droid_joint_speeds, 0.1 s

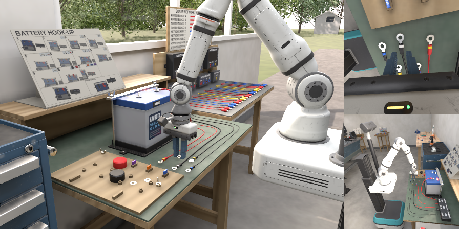R joints -27 34 128 1 18 -58, 424 183 46, 0 1 -100, 99 -11 0, 20. Torso joints 467. Base. Camera -48 1008 487, 50 -82 -30, -85 -52 1

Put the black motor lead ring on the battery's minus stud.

[0.00, 0.19, -0.03, 0.01, -0.16, -0.09, 0.82, 0.001, 0.000, 0.000, 0.00]
